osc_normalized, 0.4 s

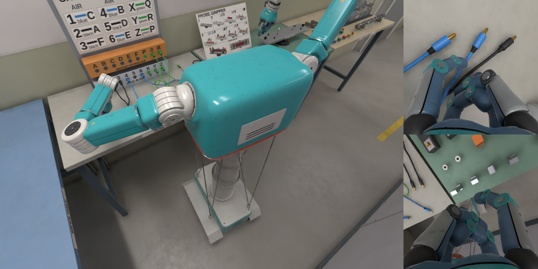R 403 -398 1116, 18 7 -98, -92 -34 -20, 0, tips 0 18 95, 15 0 123, 0 -16 67, -15 0 123. L 401 542 888, 13 48 -87, 22 84 49, 0, tips 0 -18 95, 15 0 123, 0 16 67, -15 0 123. Base. Camera -427 401 1597, 55 -29 -78, -45 -89 1

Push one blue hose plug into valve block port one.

[0.000, 0.000, 0.000, 0.000, 0.000, 0.000, 1.00, 0.000, 0.000, 0.000, 0.000, 0.000, 0.000, 0.000, 0.000, 0.000, 0.000, 0.000, 0.000, 0.009, 0.060, -0.060, 0.001, 0.000, 0.079, 1.00, 0.000, 0.000, 0.000, 0.000, 0.000, 0.000, 0.000, 0.000, 0.000, 0.000, 0.000, 0.000, 0.000, 0.000, 0.000]
